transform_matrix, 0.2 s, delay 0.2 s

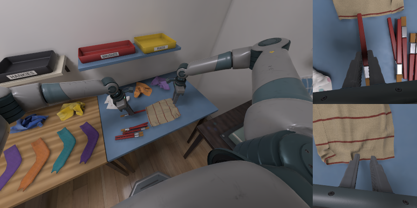R 575 -366 56, 2 8 -100, 94 -33 0, 25. L 584 -37 67, -1 -24 -97, -100 7 0, 13. Base. Head -23 49. Camera 128 -32 650, 60 -25 -76, -38 -92 0
right matrix: 0.330 0.944 0.023 0.575 0.940 -0.331 0.077 -0.366 0.080 -0.004 -0.997 0.056; gripper: 0.025
left matrix: -0.064 -0.998 -0.012 0.584 -0.968 0.065 -0.242 -0.037 0.242 -0.003 -0.970 0.067; gripper: 0.013
base: 0.000 0.000 0.000
head: -0.395 0.858

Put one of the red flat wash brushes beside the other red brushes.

right matrix: 0.556 0.831 0.019 0.564 0.829 -0.556 0.064 -0.364 0.064 -0.020 -0.998 0.065; gripper: 0.026
left matrix: -0.043 -0.999 -0.008 0.582 -0.969 0.044 -0.242 -0.022 0.242 -0.003 -0.970 0.064; gripper: 0.009
